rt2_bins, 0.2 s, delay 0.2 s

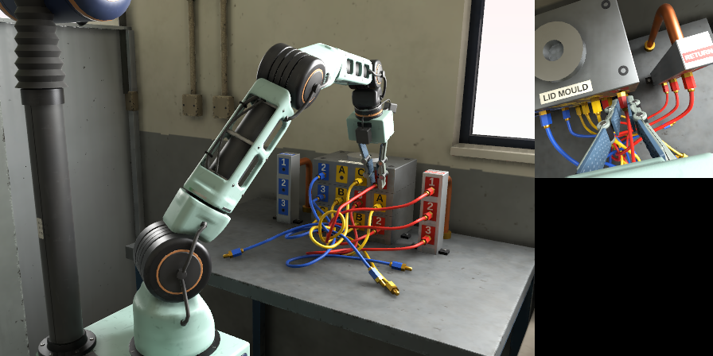R 674 -78 180, 34 -1 -94, -1 -100 0, 14. Base. Camera -515 -555 474, 80 55 -23, 56 -83 0

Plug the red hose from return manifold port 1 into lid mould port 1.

0 132 128 128 128 128 128 255 128 128 128
